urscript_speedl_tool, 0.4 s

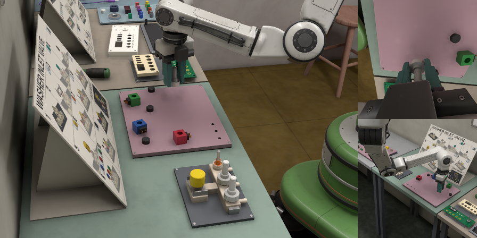R -1 688 1247, -1 100 0, -86 -1 -51, 31. Base. Camera 744, 1 55 84, 100 -2 0

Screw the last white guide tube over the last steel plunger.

speedl(in_tool([0.217, 0.060, -0.063, 0.01, 0.00, -0.90]), a=5)
rq_move(255)
set_base([0.000, 0.000, 0.000])
